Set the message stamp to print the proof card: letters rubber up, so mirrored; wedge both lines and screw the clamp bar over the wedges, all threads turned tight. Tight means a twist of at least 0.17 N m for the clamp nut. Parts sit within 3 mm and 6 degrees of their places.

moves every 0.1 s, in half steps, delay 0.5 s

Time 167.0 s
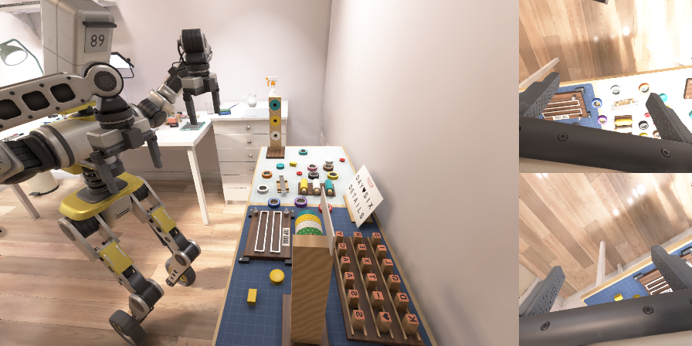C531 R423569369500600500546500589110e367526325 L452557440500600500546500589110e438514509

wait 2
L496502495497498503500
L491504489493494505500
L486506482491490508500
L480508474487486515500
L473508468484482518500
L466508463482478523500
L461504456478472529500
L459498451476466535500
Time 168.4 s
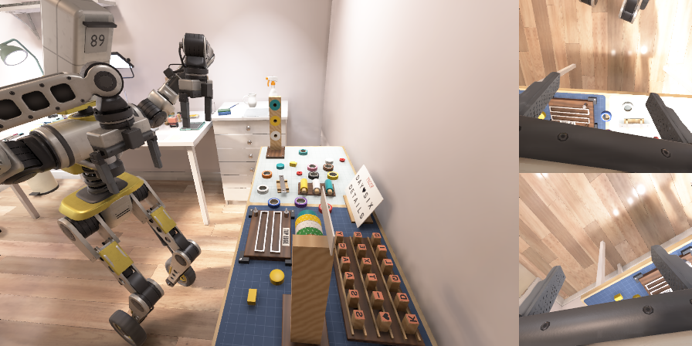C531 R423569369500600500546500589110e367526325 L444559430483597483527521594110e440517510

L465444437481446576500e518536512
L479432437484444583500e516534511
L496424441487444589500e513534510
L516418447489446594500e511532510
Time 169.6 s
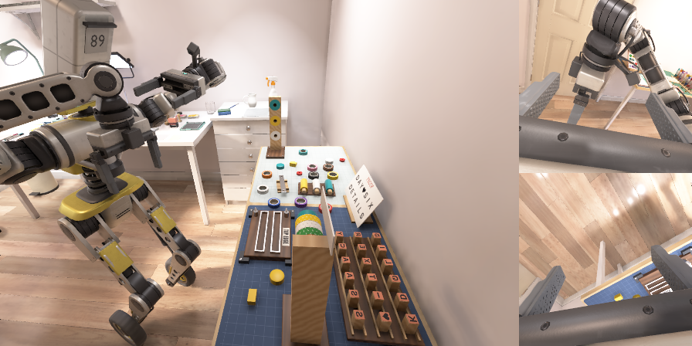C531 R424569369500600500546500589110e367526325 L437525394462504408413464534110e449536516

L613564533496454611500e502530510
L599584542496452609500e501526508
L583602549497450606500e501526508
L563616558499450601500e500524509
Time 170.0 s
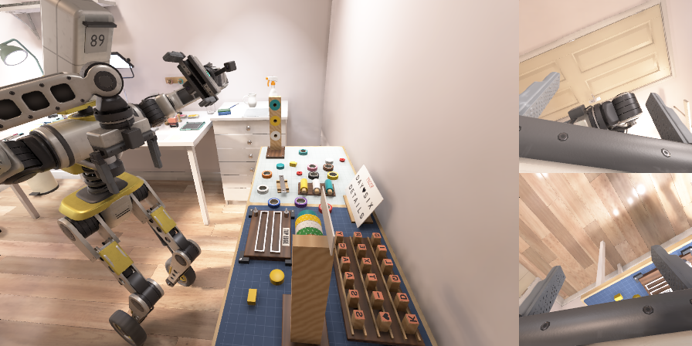C531 R423569369500600500546500589110e367526325 L459520392499485401454412514110e450540517

L542622565503452595500e498524510
L521622567505452592500e498522510
L501618572509450586500e499520507
L484610573512452578500e499516503
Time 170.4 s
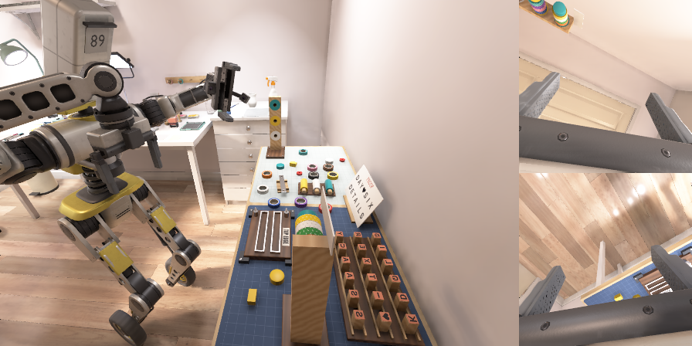C531 R423569369500600500546500589110e367526325 L483533399542500409533407515110e451547519

L471600572515454570500e498512505
L462586572518458562500e499514503
L456572570521462557500e500512500
L450560566523464551500e501512502
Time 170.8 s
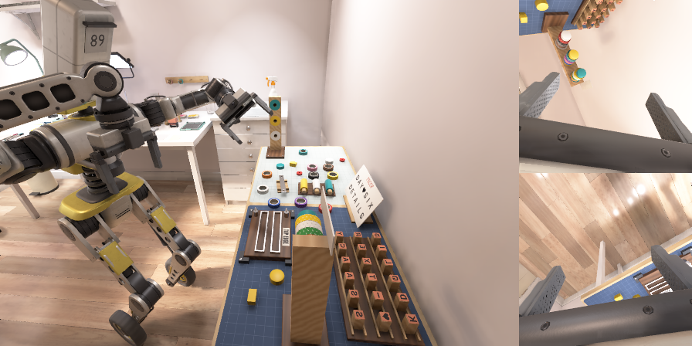C531 R424569369500600500546500589110e367526325 L493563415557546432581458540110e450554522

L449546562522468545500e501510497
L451536557521474539500e500510500
L455526552522478534500e500506500
L459520546522480530500e502506499
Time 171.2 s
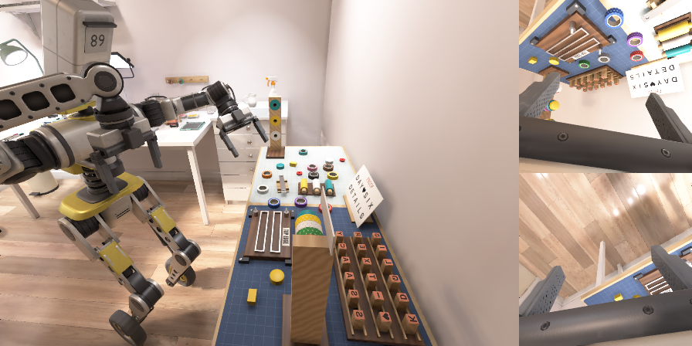C531 R424569369500600500546500589110e367526325 L486584431543580458576493565110e449557523

L463512540519484524500e502508499
L469508533515488520500
L475504528514490516500
L481502521512492512500
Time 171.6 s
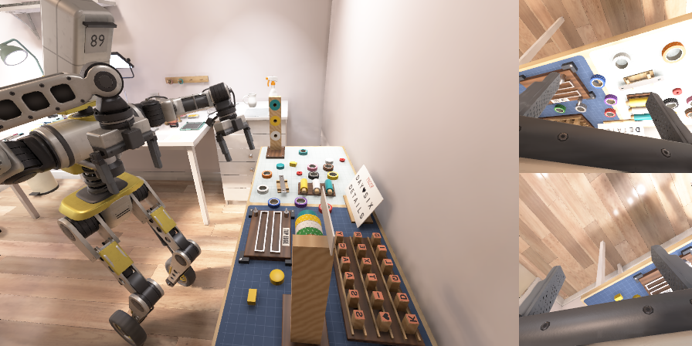C531 R424569369500600500546500589110e367526325 L474594444521596480559504581110e449559524

L487502515508496508500
L492502508504498505500
L497500503
hold
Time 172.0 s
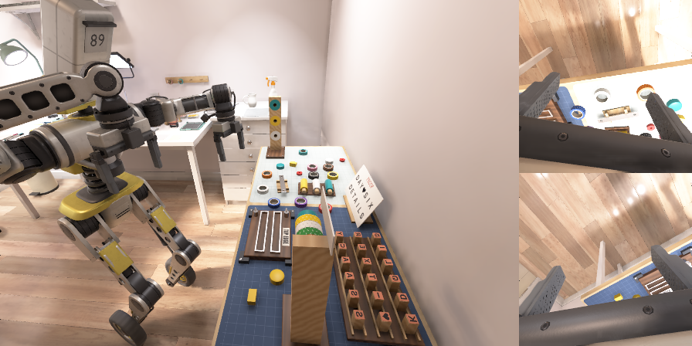C531 R424569369500600500546500589110e367526325 L467596452507600493550502587110e449560524

hold
R500496500 L500496500
R500488500e500488500 L500488500e500492500
R500476500e500474500 L500476500e500478500
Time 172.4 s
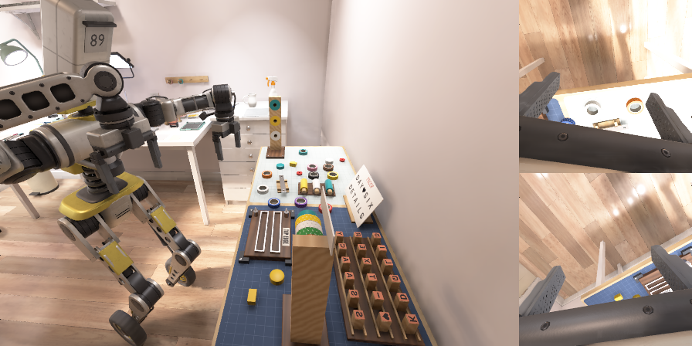C531 R423569369500600500546500589110e367526325 L464597456500600500546500589110e449560524

R500464500e500464500 L500464500e500464500
R500454500e501458502 L500454500e501458497
R500446500e501454502 L500448500e501456497
R500450500e501454502 L500450500e502456499
R500458500e500458500 L500456500e500458500
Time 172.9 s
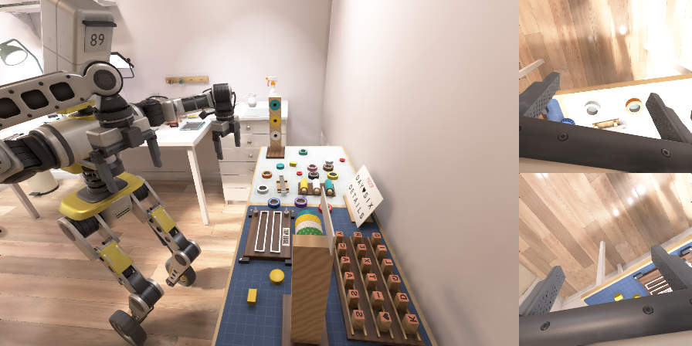C531 R424567369500600500546500589110e367523325 L464594456500600500546500589110e449558524

R500462500e500460500 L500460500e500460500
R500460500e500460500 L500462500e500460500
R500460500e500460500 L500462500e500460500
R500462500e500460500 L500462500e500460500
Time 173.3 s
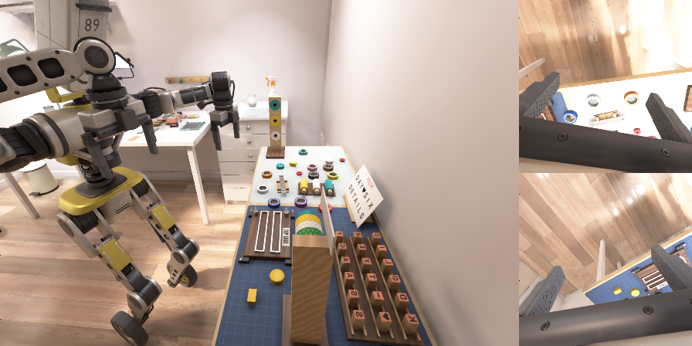C531 R424556368500600500546500589110e367514325 L464584456500600500546500589110e449548524

R500460500e500460500 L500460500e500460500
R500462500e500462500 L500462500e500460500
R500464500e500464500 L500464500e500462500
R500466500e500464500 L500464500e500464500
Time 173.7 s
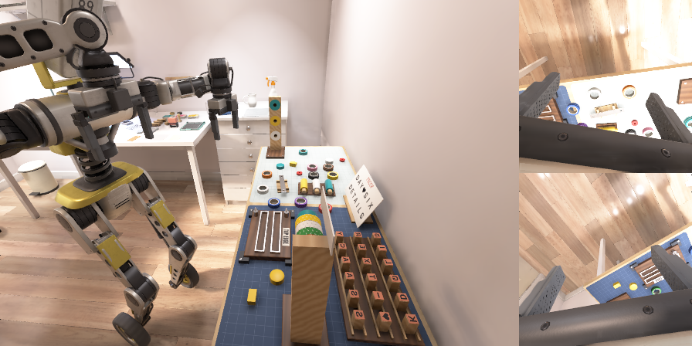C531 R424547368500600500546500589110e367504325 L464575456500600500546500589110e449539524

R500466500e499464498 L500464500e500464500
R500472500e501464497 L500472500e499464503
R500484500e501476497 L500484500e499476503
L500496500
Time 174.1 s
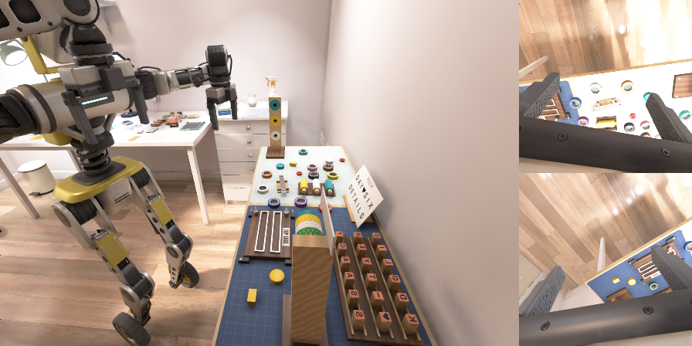C531 R424538369500600500546500589110e367496325 L464566456500600500546500589110e449530524

hold
R500498500
hold
hold
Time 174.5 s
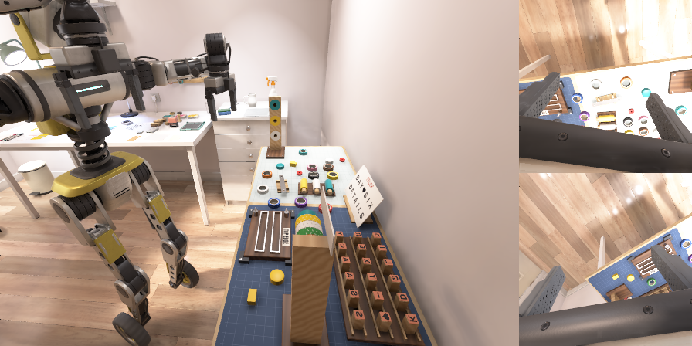C531 R424531369500600500546500589110e367489325 L464559456500600500546500589110e449523524

B503500502
B513500508
B528500518
B542501526
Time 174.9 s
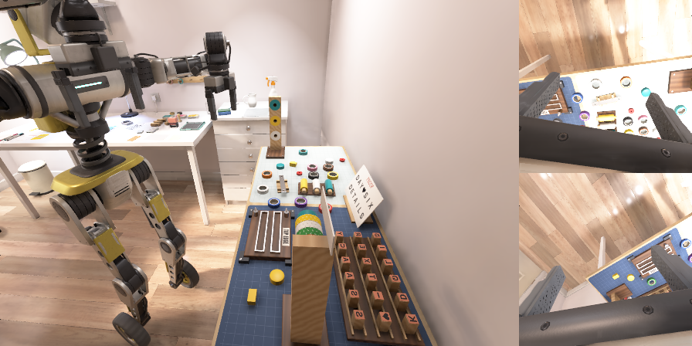C531 R424531369500600500546500589110e367489325 L464559456500600500546500589110e449523524

R508502499 B552502532
L503502501 B555502534
R501500502 B553502534
B547501530
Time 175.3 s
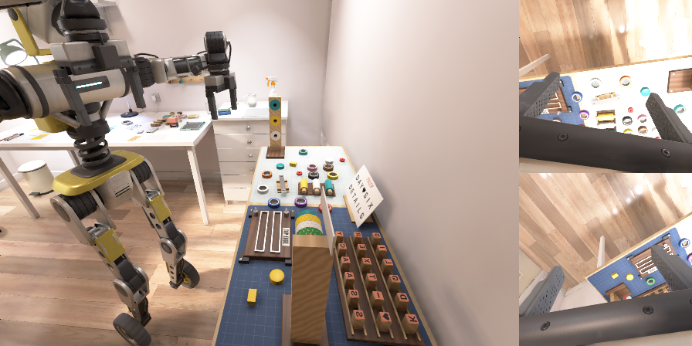C531 R425531369500600500545500589110e370489324 L465559456500600500545500589110e450523524

B536501523
B522500514
R494498501 B508500503
L496496500 B504500491
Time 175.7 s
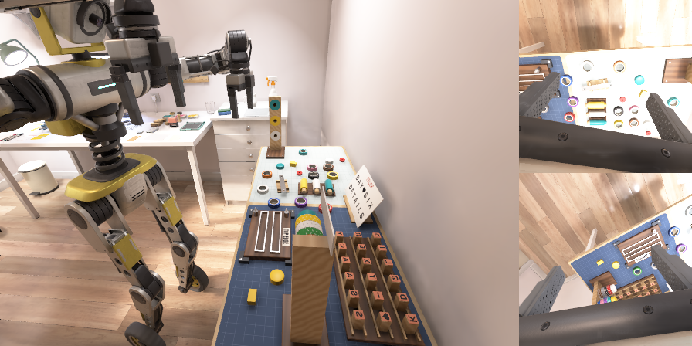C531 R456531367500600500535500594110e409489316 L486559458500600500535500594110e464523524

B509500477
R503500497 B518499464
L505502496 B526499453
B531499443
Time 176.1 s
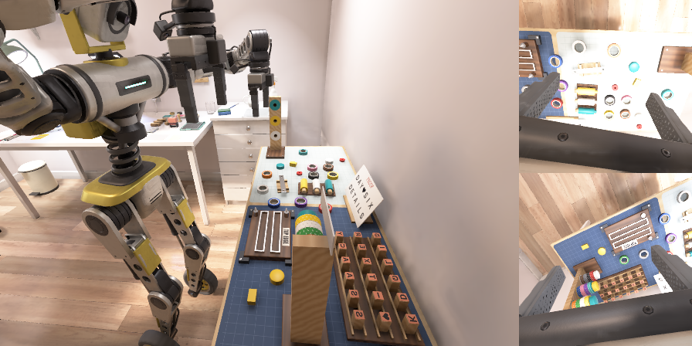C531 R473532367499600500529500596110e424489315 L497559460500600500530500596110e470523525

R499500498 L501500497 B535498435
B538498430
B539497428
B538497428
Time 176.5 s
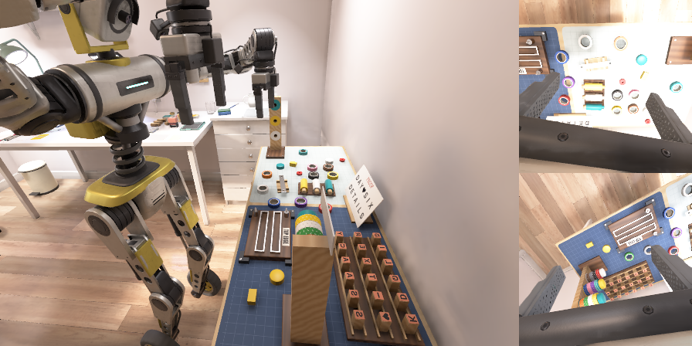C531 R472531359500600500537500593110e420489309 L504559449500600500537500593110e487523513

B536498431
B533498437
B529498445
B524499455
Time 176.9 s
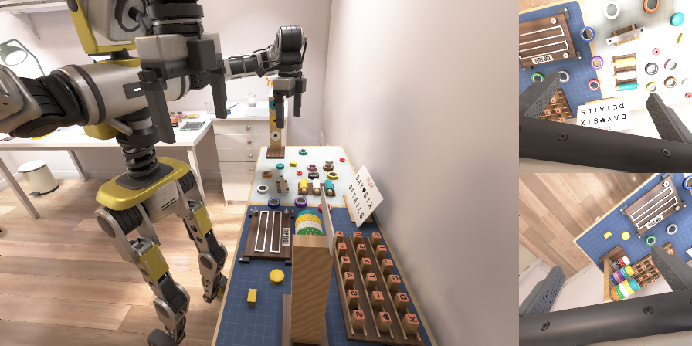C531 R472531336500600500555500583110e410489298 L522559419500600500555500583110e519523483

B517500466
B510500479
R502498504 L500498504
L500498504
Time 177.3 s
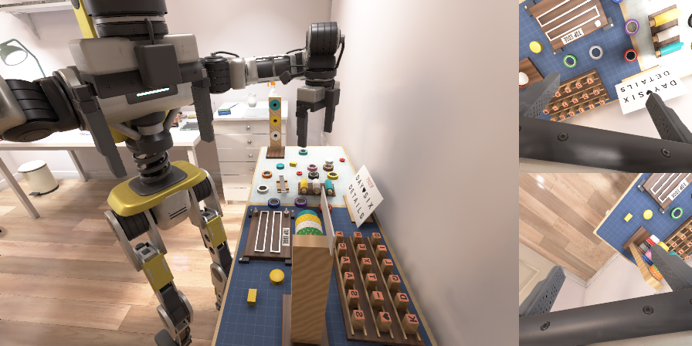C531 R467531315500600500571500570110e398489290 L533559385500600500571500570110e542523450

hold
hold
hold
L509516485502508499494
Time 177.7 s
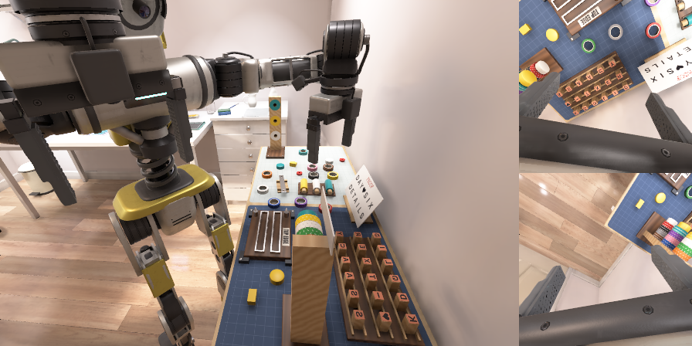C531 R463531306500600500577500564110e394489288 L535559370500600500577500563110e548523438

L519532470501516497482
L532550453503522497500
L540564441502528495488
L542568436502532495500
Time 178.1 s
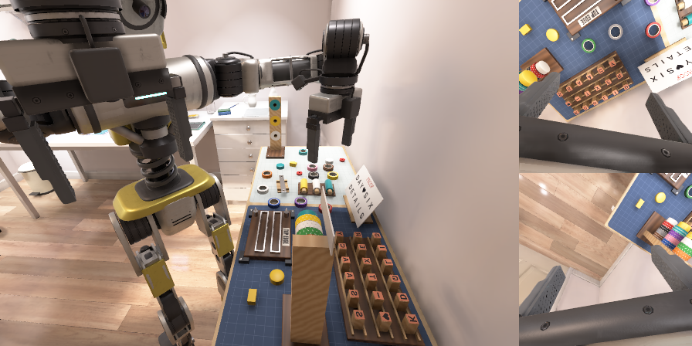C531 R463531306500600500577500564110e394489289 L535559371500600500577500563110e548523439

L543568435502532495488
L543570435501532493500
L543570433501534493488
L544570432501534493500e491518440
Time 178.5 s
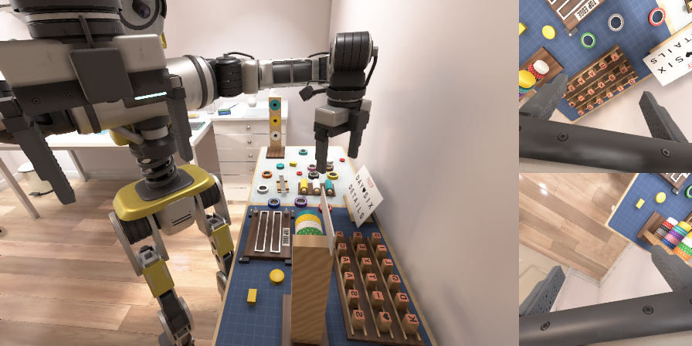C531 R463531306500600500577500564110e394489288 L539565364501600501584498555092e549526433

L544568432499532492488
L544566432499532492500
L543568433499532494491
L539568439499530494500
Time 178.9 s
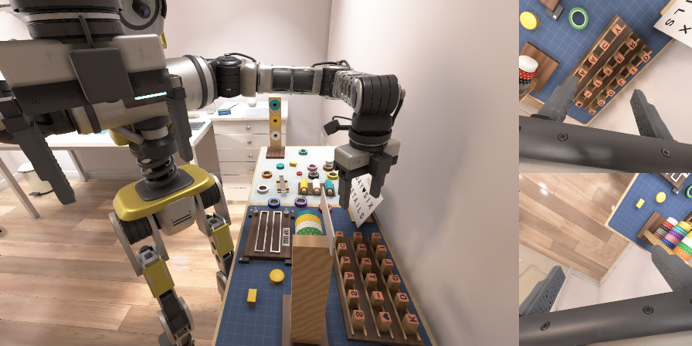C531 R463531306500600500577500564110e394489288 L550583348506600503595493530056e549533417

L534564448499526494500
L522554466498516495500
L511542484
L503522497499502498500
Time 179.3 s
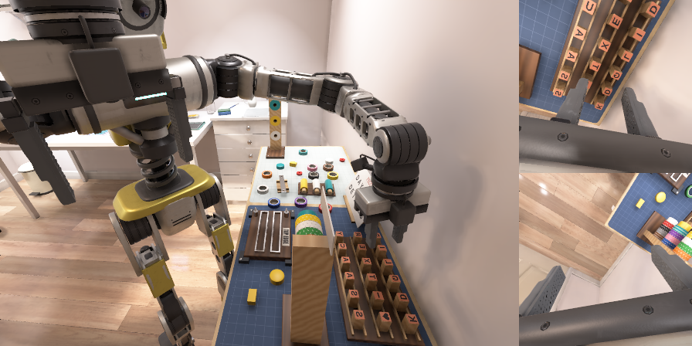C531 R463531306500600500577500564110e394489289 L559598334511599501599489505035e545538402

L502506499
hold
hold
L499524498
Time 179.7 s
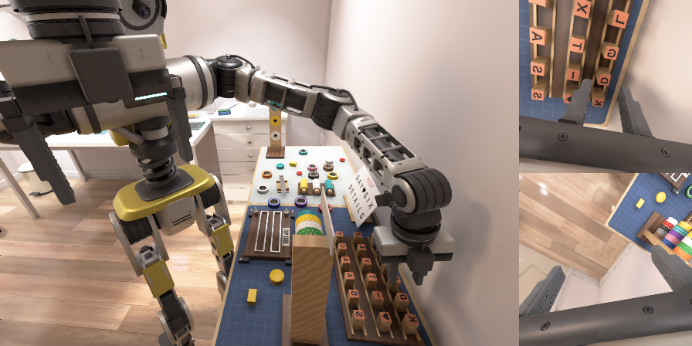C531 R463531306500600500577500564110e394489289 L565610324514599499598486490035e540542394

L499548498
L499550498
L502538499
L500520500
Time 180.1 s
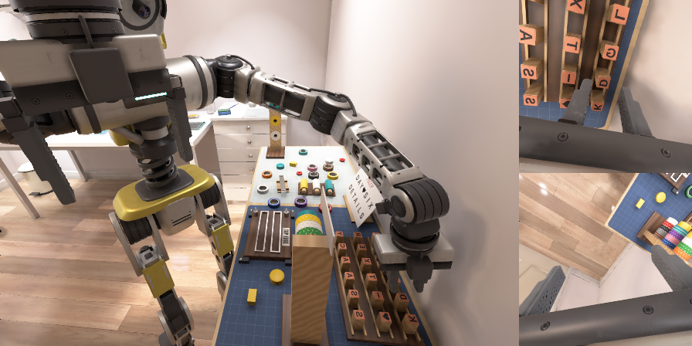C531 R463531306500600500577500564110e394489288 L565613324515599499598485489035e540544393

hold
L500500500
L500500500500500500465
hold
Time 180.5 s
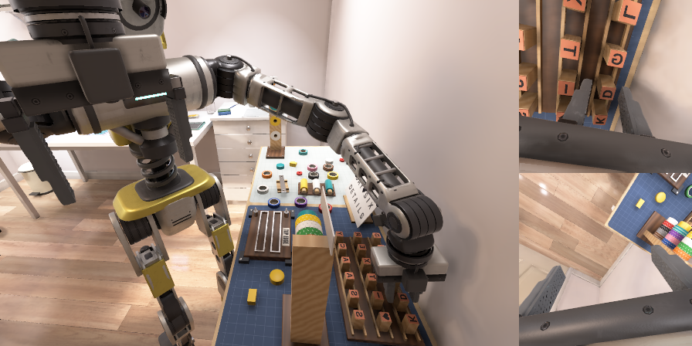C531 R463531306500600500577500564110e394489288 L565623324515599499598485489035e537548391

hold
L500500500
hold
hold
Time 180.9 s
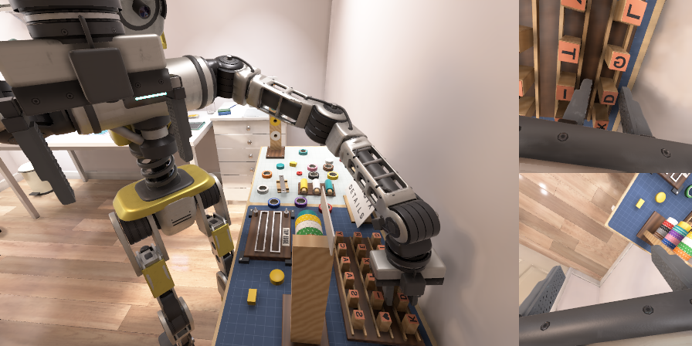C531 R463531306500600500577500564110e394489288 L565623324515599499598485489021e536549391

L500474500e510482507
L497448503e519470518
L479438516499500503500e527470536
L455444531500500504500e531474550
L434464544500500504500
L421488554501500506500
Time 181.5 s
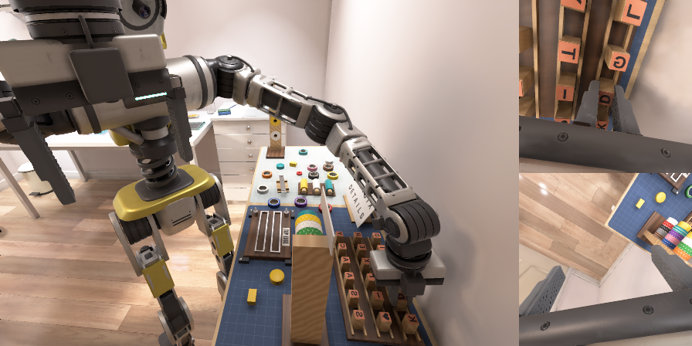C531 R463531306500600500577500564110e394489288 L565623324515599499598485489017e537547391

L415500559503500507500
L413504560503498507500
L412504558501498508500
L412502558501500508500
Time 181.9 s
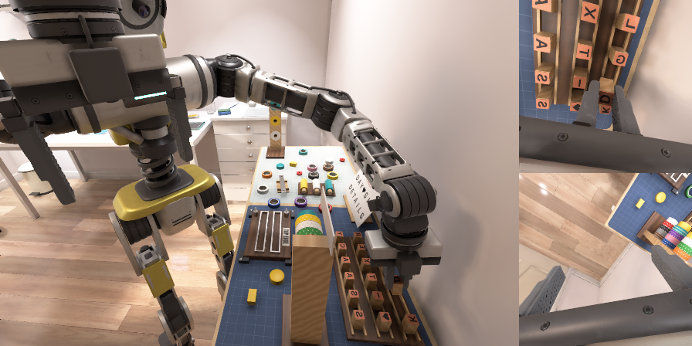C531 R463531306500600500577500564110e394489288 L560611327514599498598486489017e542542398

L413502560501500508500e505498535
L413502560501500506500e503500531
L412502558501500506500
L412504558503500507500
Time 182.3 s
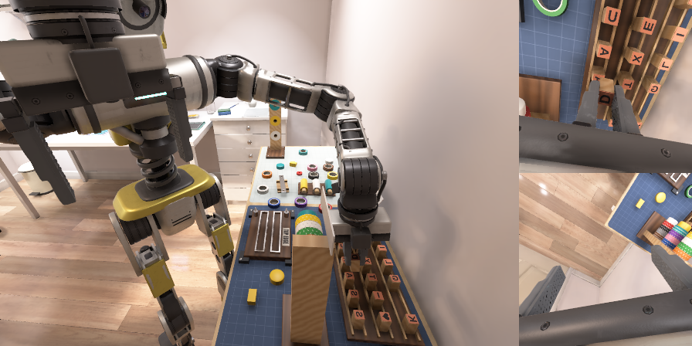C531 R463531306500600500577500564110e394489288 L540610341509600499599490490017e546543413

L417506554503500507500
L427512547501500506500
L453522523
L483530501501500502500
